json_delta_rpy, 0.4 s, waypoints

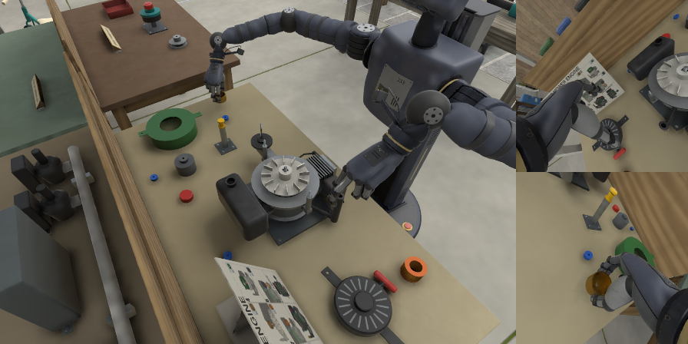R 550 -524 823, 0 0 -100, 65 76 0, 45, tips 15 18 124, 24 77 125, 6 77 125, -10 40 59, -21 40 54. L 521 300 1073, 0 0 -100, -100 3 0, 96, tips 15 12 123, 23 -106 124, 6 -106 125, -10 -40 66, -21 -39 60. Base. Camera 880 588 1639, -26 -59 -76, -89 45 -4

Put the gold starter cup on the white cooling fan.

{"right": {"position": {"x": -8.3, "y": 32.8, "z": 47.8}, "grip": 0.31, "thumb": {"thumb_x": 1.1, "thumb_y": 19.2, "thumb_z": -4.1}, "index": {"index_x": -1.2, "index_y": -11.0, "index_z": -1.8}, "middle": {"middle_x": 0.0, "middle_y": -9.0, "middle_z": -2.0}, "ring": {"ring_x": 0.0, "ring_y": 1.4, "ring_z": -2.7}, "little": {"little_x": 0.1, "little_y": 0.9, "little_z": -1.6}}, "left": {"position": {"x": 0.0, "y": 0.4, "z": -0.1}, "thumb": {"thumb_x": -0.1, "thumb_y": -0.3, "thumb_z": 0.1}, "index": {"index_x": -0.6, "index_y": -0.1, "index_z": 0.0}, "middle": {"middle_x": -0.4, "middle_y": 0.0, "middle_z": 0.0}, "ring": {"ring_x": -0.1, "ring_y": -0.1, "ring_z": -0.6}, "little": {"little_x": 0.4, "little_y": 0.0, "little_z": -0.1}}}
